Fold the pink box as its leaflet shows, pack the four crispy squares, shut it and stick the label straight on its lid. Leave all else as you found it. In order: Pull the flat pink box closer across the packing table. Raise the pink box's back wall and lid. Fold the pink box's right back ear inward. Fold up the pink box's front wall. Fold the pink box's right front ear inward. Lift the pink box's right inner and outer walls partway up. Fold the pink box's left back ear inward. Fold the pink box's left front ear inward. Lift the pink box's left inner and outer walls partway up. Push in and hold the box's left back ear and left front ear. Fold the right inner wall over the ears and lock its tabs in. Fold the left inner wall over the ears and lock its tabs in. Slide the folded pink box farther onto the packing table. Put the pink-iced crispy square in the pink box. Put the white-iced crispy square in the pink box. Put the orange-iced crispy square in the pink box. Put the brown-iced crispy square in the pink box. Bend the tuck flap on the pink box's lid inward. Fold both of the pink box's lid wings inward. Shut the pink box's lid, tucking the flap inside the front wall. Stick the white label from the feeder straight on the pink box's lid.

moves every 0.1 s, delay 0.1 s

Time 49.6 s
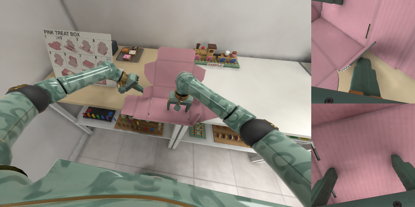C555 R530633336500600500401500514089e578581281 L485623356568573501427568510000e402564304 E510555

L525495495501501513500
L527498500501501512500
L524500503501500511500
L514500503501500507500
L503500502500500501500
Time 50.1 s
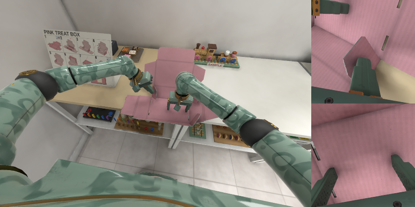C555 R530633335500600500401500514089e578581281 L497622355551586502414550512000e413559312 E510555

L489502501499500494500
L478503502498500489500
L473503502498500487500
L472502502500499488500
L473499507506496497500
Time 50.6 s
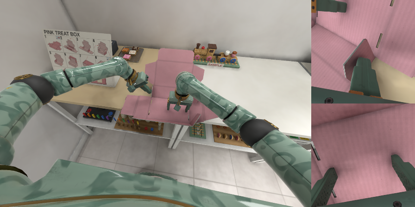C555 R530633335500600500401500514089e578581281 L490622355561579500421561511000e406563307 E510555

L474495508511492507500
L477489489512492511500
L478486467510495510500
L480486455507496508500
L482489451505497507500
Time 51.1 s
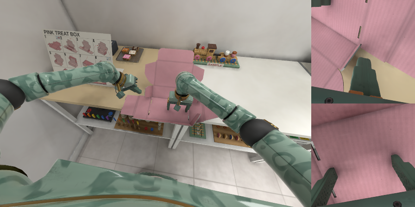C555 R530633336500600500401500514089e578581281 L475617348553582521415551513000e386555296 E510555

L485495450504498506500
L488501448503499505500
L492508448502499504500
L496515451
L502523460
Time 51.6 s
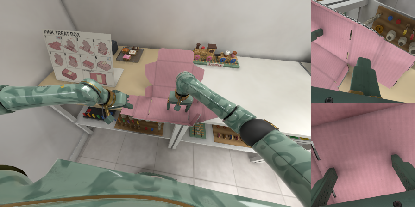C555 R530633336500600500401500514089e578581281 L469616320544585529410542513000e377555284 E510555

L506529471
L510531487e510518504
L511528502
L508513516
L504498524
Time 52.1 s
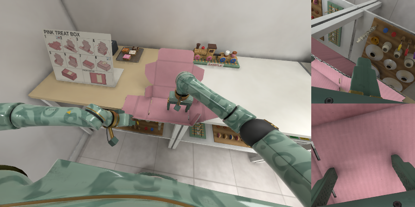C555 R530633335500600500401500514089e578581281 L473629310544585529410542513000e380562284 E510555

L504490528
L508489528
L514490524
L519490521
L523490514
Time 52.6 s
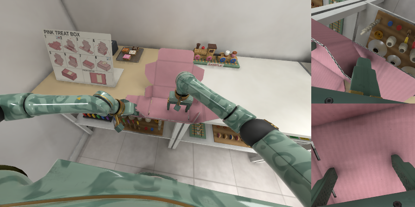C555 R530633335500600500401500514089e578581281 L477626323544585528410542513000e385561291 E510555

L526491508
L528494500
L527496494
L519498494
L507500498
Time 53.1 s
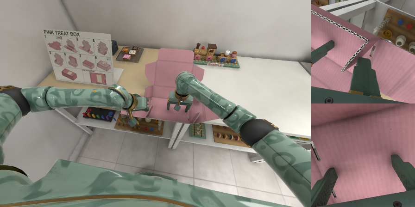C555 R530633335500600500401500514089e578581281 L490622326544585528410542513000e395565299 E510555

L490502502e492494497
L477504506
L474505507
L479504506
L488502504
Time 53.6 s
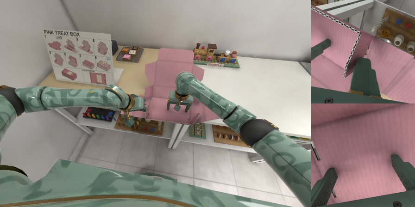C555 R530633335500600500401500514089e578581281 L485623326544585528410542513000e391562297 E510555

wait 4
L500501501
hold
hold
L501501501
hold
hold
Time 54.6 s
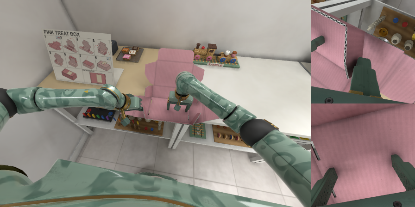C555 R530633335500600500401500514089e578581281 L482624327544585528410542513000e389561295 E510555

L483503495507498505500
L466506488514495510500
L459511481520494513500
L461518479523494513500
L467525484523495511500
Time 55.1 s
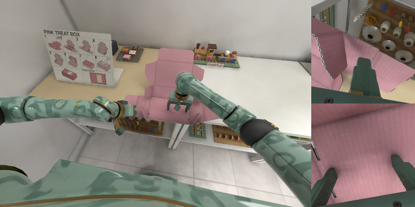C555 R530633336500600500401500514089e578581281 L470626322532583545405529514000e383564288 E510555

L473531493522495509500e500523479
L481535506518497507500
L490533518513498504500
L496521525507499502500
L501505526
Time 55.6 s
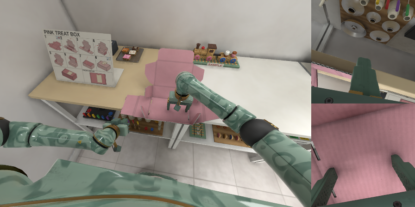C555 R530633336500600500401500514089e578581281 L458642321517565574402510514000e384575279 E510555

L501484517
L500469507e492484505
L502463501499500500500e492483506
L507463500498500501500
L514465499496500501500
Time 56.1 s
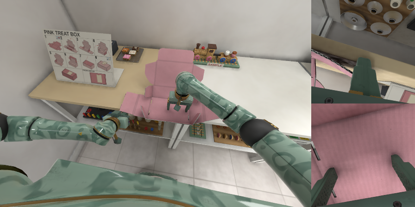C555 R530633336500600500401500514089e578581281 L458633328517564575401509514000e383570282 E510555

L520467499495500501500
L525471498494501501500
L530474498493501501500e522504523
L534480497492501501500e530507526
L537485497492500501500e536511526
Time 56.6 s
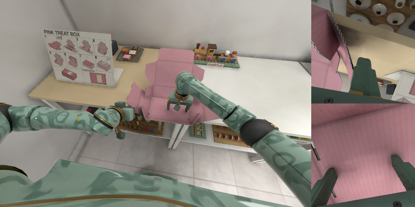C555 R530633336500600501401500514089e578581281 L471615326516572567401508514000e392571292 E510555

L538492496491500501500e540512524
L536496496491501501500
L524499497
L507501500
L487501503503500499500
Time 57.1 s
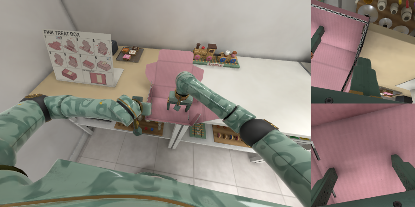C555 R530633336500600500401500514089e578581281 L486612324515580558401508514000e406575300 E510555

L473502505506500499500
L466505504
L467506500498500500500
L475500490490500503500e477480495
L485494482484503506519
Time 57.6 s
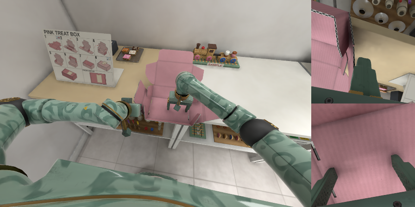C555 R530633336500600501401500514089e578581281 L471613324515579559401508514000e391568293 E510555

L499492490484513509500
L509492502486525510525
L515493512488532510500
L516494515489534510522
L516493517490535510500
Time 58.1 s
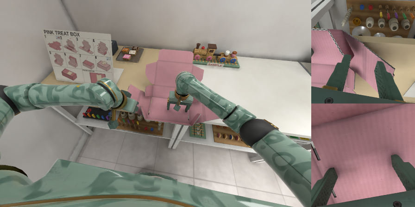C555 R530633336500600501401500514089e578581281 L473610323517593532413499549055e393559300 E510555

L515493517490535509519
L514495516491535509500
L513497515492534509510
L511500514495530508500
L509503514498527507509
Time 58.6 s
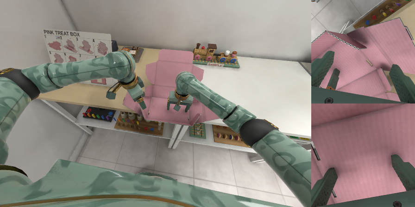C555 R530633336500600500401500514089e578581281 L480607331513599507454499589092e403556308 E510555

L508505513500526506500
L508505513500525506509
L508505513499525506500
L508505513499524505500
L505503509500515503500
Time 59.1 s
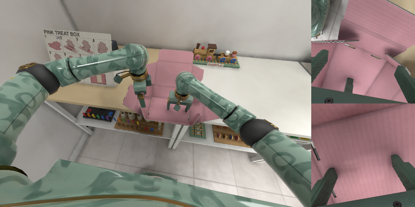C555 R530633336500600500401500514089e578581281 L484609338503600500501500600110e415556313 E510555

hold
hold
hold
hold
L501504509499500495500
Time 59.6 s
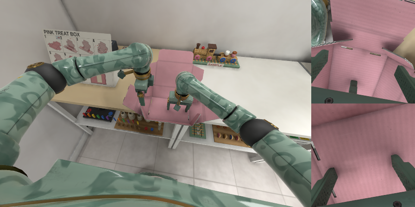C555 R530633336500600500401500514089e578581281 L486610340500600500514500599110e418556314 E510555

L501508518497501491500
L501511521497501489500e497518493
L502510520497500489500
L501509513493500494500
L500507504490500499500
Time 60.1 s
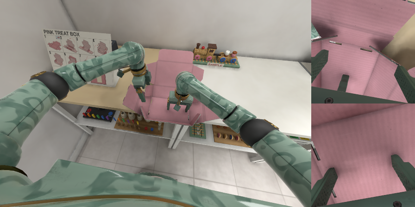C555 R530633335500600500401500514089e578581281 L486614348516599494515503599110e417562312 E510555

L501504495493502501500
L501501487497503500500
L501502483498504500500
L501504483498505500500
L501505483498506500500
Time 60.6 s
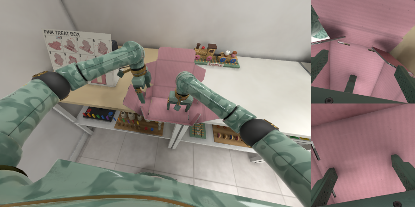C555 R530633336500600501401500514089e578581281 L487614343515598486520511597110e418562312 E510555

L501506483497506500500
L501507483496507499500
L501508484497507499500
L500512490503504500500
L500514496508502500500
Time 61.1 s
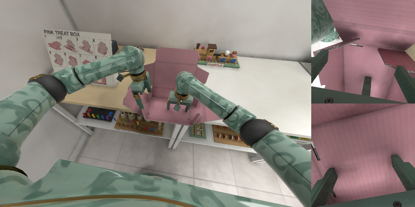C555 R530633336500600501401500514089e578581281 L487615336516598487529508595109e414564310 E510555

L500513499506501500500
L501512500502500500500
L504513500499495500500
L507513500498490500491
L509513501499488500500
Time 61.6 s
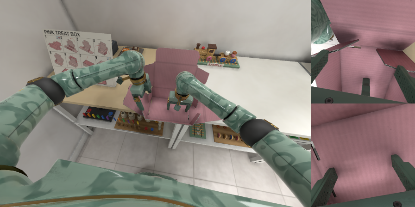C555 R530633336500600501401500514089e578582282 L487616337516598492525504597108e414565310 E510555

L510513501499490501484
L512514500500493500500
L511514499
L507514499
hold
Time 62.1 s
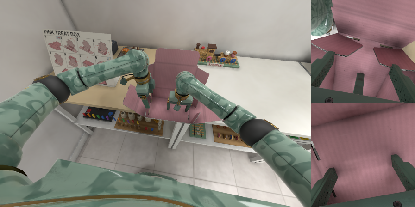C555 R530633336500600501401500514089e578581282 L491616337517598492515506599091e417565311 E510555

hold
hold
R500487496499500500490
R501464494499500500465
R511450496503500502500
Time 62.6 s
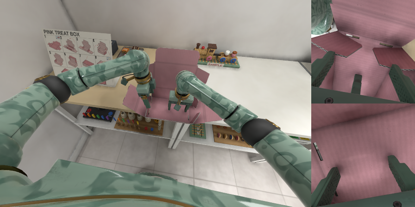C555 R530626334499600500401499515054e580579282 L492616337517598492515505599091e418565310 E510555

R523453495506501505468
R533462495507501507500
R539470495506501507490e541494478
R545483495505501508500e539502469
R551493495505501509495e539505462
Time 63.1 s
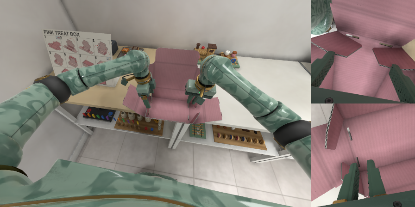C555 R544608331489599512402488515015e597574277 L492616337517598492515505599091e418565311 E510555

R554499494504501509500e537505459
R554499494504501509500e533502458
R553499494504501509500e529499458
R552501494505501510491e525498459
R548511494505501514500e518504458
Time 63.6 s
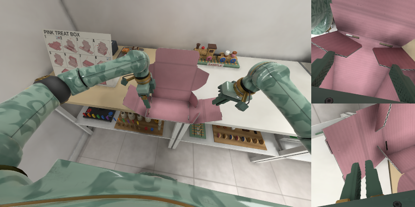C555 R573607328473594520406470515000e615576256 L492616337517598492515505599091e418565311 E510555

R541521495505501517500e509510460
R526531497505501515500e499516470
R508536499504501511500e491520482
R488535502e485521494
R476528504
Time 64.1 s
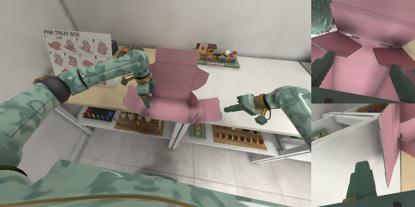C555 R587620326451582528417446513000e619581239 L492616337517598492515505599091e417565311 E510555

R472507505499500498500
R472487505498500495510
R476477506497499489508
R478475507495499484517
R480475507495499480500
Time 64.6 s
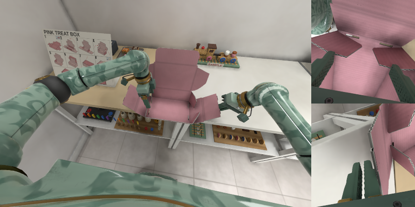C555 R572617329463590524410459514020e614582248 L492616337517598492515505599091e418565311 E510555

R480475507495499477525
R479477508496500478500
R477479509497500481513 L499514498501500501493
R474481509497500485500 L499515499
R471485510498500490509 L499515501501500501486
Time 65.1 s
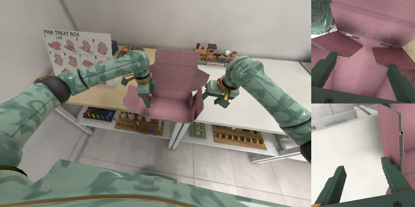C555 R561606332496598519401493515058e609574266 L492616337517598492515505599083e418565311 E510555

R469495510499500495500e474495526 L499517501
R469504510e474504518 L499515501502500500489
R476513508e479510509 L499516500502500500500
R484517506 L499515501502500500493
R492513503 L499516500503500500500
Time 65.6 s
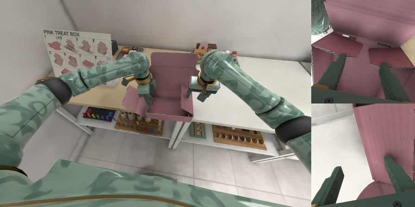C555 R547607337503598517401501516067e596572279 L492618339518598494515503599047e418566310 E510555

R496506501 L499514500504500500500
hold
R499502501
hold
hold
R498510505500498500500
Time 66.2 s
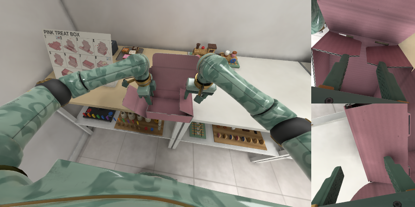C555 R546609337503598517401500515067e595573279 L493619339519598498515499599047e417567310 E510555

R496519508500497500497
R494521507501498500500 L497513499499500501497
R493519505503499500491
R494518504505500499500 L497512499500500502503
R496518504505500499491
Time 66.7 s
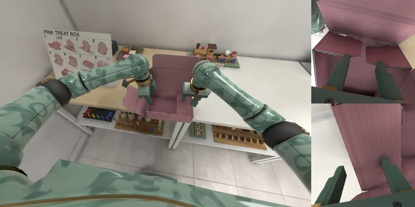C555 R543618340503598521401500512058e591579277 L493619339518598498515499599042e417567310 E510555

R499516504506500499500
R502517504508500499491
R503518504509500499500
R504518504510500499494
R503515504509500498500
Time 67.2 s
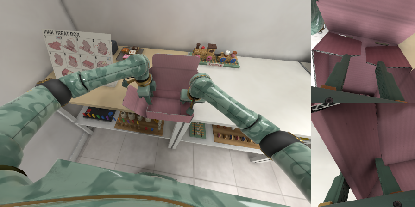C555 R544625341504594533401500512035e591584273 L493619339518598498515499599043e417567310 E510555

R502511503507500498493
R503505502504500499500
R504504501502500500490
R506502500500500500490
R507500500500500499490
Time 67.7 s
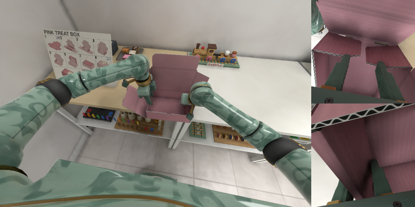C555 R545628342504591542401498512024e593586269 L493619339518598499515499599043e418567310 E510555

R506500500499500498490 L498512498
R505500501499500497490
R504499501499500497492
R502499501500500498494
R501499501500500499495
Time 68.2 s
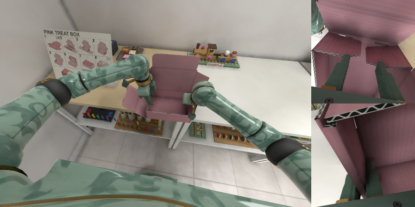C555 R547627342505591542401500512009e595586268 L493619339518598499515499599043e417567309 E510555

hold
hold
R501500501500501500509 L498510498499500501503
R501501501 L498508498499500501505
R501505501502501500500 L498506498
R501509501505500499500 L498505498
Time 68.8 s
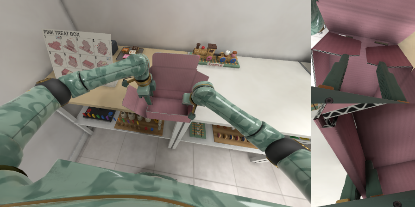C555 R547628342505591542401500512009e595586268 L492618339518598498516499599047e417567309 E510555

R501514500506500499500
R501516499505500499500
R501516498503500499500
R501515498
hold
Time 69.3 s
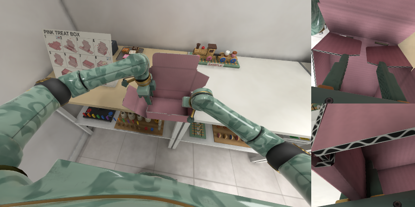C555 R547631342506587548401500512010e595588265 L492618339518598498516499599047e418567310 E510555

L500506499
R501512499
hold
L499505499
R501508499 L495501499
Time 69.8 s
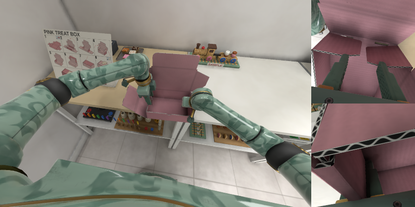C555 R547631342506588548401500512009e595588265 L492618339517598498516499599047e418567310 E510555

R501504499 L490495500
R501503499 L486488499
L483482498500498500492
L479483498498489501500
R501503499 L475486500496478502489
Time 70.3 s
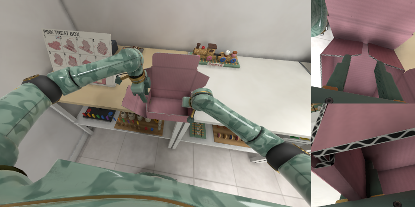C555 R547631342506587548401500512009e595588265 L484612338517599498509501600040e410562309 E510555

L474488502495470503500
L473488503494465504490
L473489503494464504500
L475490502494464503494
L479493502495464497500
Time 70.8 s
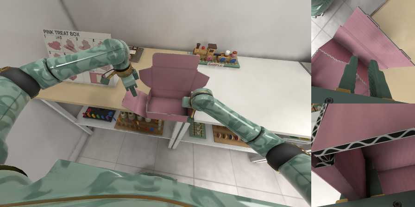C555 R547631342506587548401500512009e595588265 L470606339512599497449509585013e400553306 E510555

L484496503496464492496e476501483
L487499503497464489500
L488499503498464488492
L488498503498465488500
L486499504498466488500
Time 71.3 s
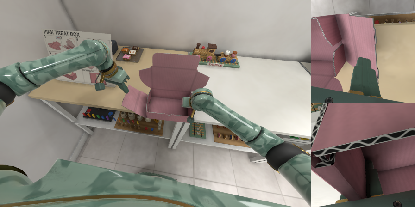C555 R547631342506587548401500512009e595588265 L462605341530595506410526535000e387554296 E510555

L478507504498475485500
L470516504498486482500
L472523504499494483500
L482529503501497486500
L501536501501499492500
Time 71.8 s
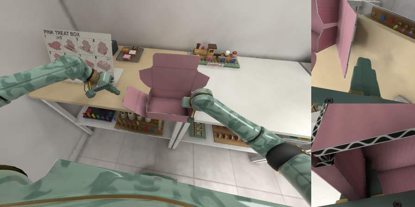C555 R547631342506587548401500512009e596588265 L451612343551585514414550510000e376554283 E510555

L517539499
L517526498
L508510498
hold
hold
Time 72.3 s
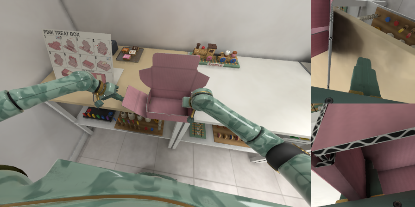C555 R547631342506587548401500512009e595588265 L455625343555582515416554510000e379561283 E510555

hold
hold
L500499500
L500499500
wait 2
L513493498500500503500
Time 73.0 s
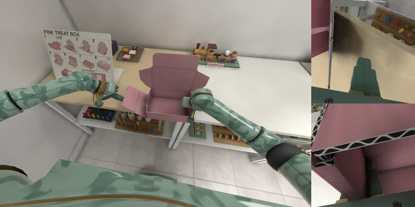C555 R547631342506587548401500512009e595588265 L455624342555582514416554510000e379561283 E510555

L526487496499501507515
L528481498499501515500
L523477500500501523520
L521474501502500526500
L521475501502500525516
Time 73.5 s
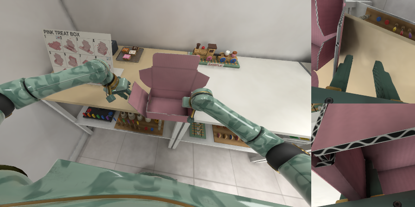C555 R547631342506587548401500512009e595588265 L467616342533594514406531511035e386560293 E510555

L524477501502500521500
L527479501502500517513
L531483500502500512500
L533489500501500506504
L531502500
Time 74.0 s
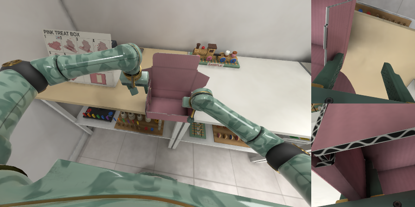C555 R547631342506587548401500513009e595588265 L480605342502598518401500511067e408553311 E510555

L526513501
L518519501
L512520501
L508520501
L506520502501500500496
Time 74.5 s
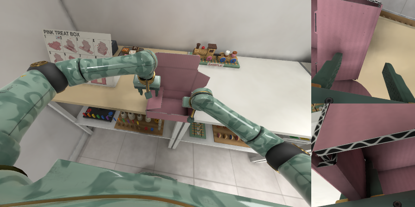C555 R547631342507588548401500513010e595588265 L491613343502598517401500512067e420556314 E510555

L507519502503500500500
L508518502504500500492
L506517502505500499500
L501516503506500499491
L498516503508500499500
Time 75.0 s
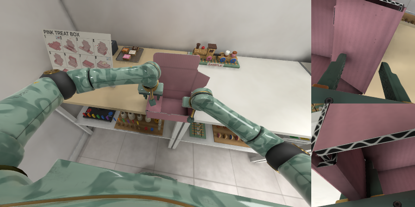C555 R547631342506588548401500513010e595588265 L494622344503597523401500512047e423562313 E510555

L497517504509500499491
L497516504509500499500
L496515504509500499495
L497511504508500499500
L497507503506500500491
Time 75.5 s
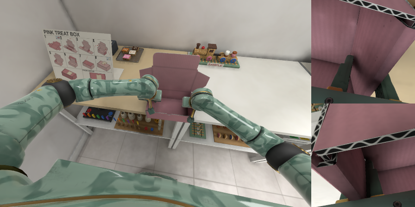C555 R547631342506588548401500513010e595588265 L493630346505592538401500512033e421568310 E510555

L496502502
L494501502501499501490
L493500502501499501490
L493499501501499502490
L494498502500499502490
